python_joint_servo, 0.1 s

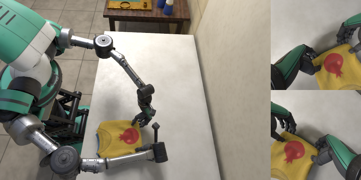R joints 100 40 -98 56 -71 88 -171, 563 -269 71, -70 12 -71, 71 21 -67, 31, tips 15 24 124, 21 71 126, 4 69 125, -12 68 122, -28 70 109. L joints 96 -2 -91 52 97 -76 71, 538 -141 69, -59 -39 -71, -74 -10 67, 31, tips 15 -24 125, 20 -70 125, 4 -70 125, -12 -68 121, -28 -69 109. Torso joints 199. Camera 528 -500 974, -1 53 -85, 100 4 2
right.servo_j([1.752, 0.701, -1.704, 0.975, -1.247, 1.531, -2.977])
right.gripper.move(0.031)
right.move_thumb(0.015, 0.024, 0.124)
right.move_index(0.021, 0.071, 0.126)
right.move_middle(0.004, 0.069, 0.125)
right.move_ring(-0.012, 0.068, 0.122)
right.move_little(-0.028, 0.070, 0.109)
left.servo_j([1.684, -0.029, -1.590, 0.904, 1.700, -1.331, 1.244])
left.gripper.move(0.031)
left.move_thumb(0.015, -0.024, 0.125)
left.move_index(0.020, -0.070, 0.125)
left.move_middle(0.004, -0.070, 0.125)
left.move_ring(-0.012, -0.068, 0.121)
left.move_little(-0.028, -0.069, 0.109)
torso.move(0.199)

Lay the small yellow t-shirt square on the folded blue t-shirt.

right.servo_j([1.753, 0.713, -1.701, 0.988, -1.245, 1.525, -2.969])
right.gripper.move(0.029)
right.move_thumb(0.015, 0.025, 0.124)
right.move_index(0.021, 0.068, 0.125)
right.move_little(-0.027, 0.071, 0.109)
left.servo_j([1.688, -0.023, -1.591, 0.917, 1.693, -1.325, 1.250])
left.gripper.move(0.029)
left.move_thumb(0.015, -0.025, 0.124)
left.move_index(0.020, -0.069, 0.125)
left.move_middle(0.004, -0.069, 0.125)
left.move_ring(-0.012, -0.069, 0.121)
left.move_little(-0.027, -0.071, 0.109)
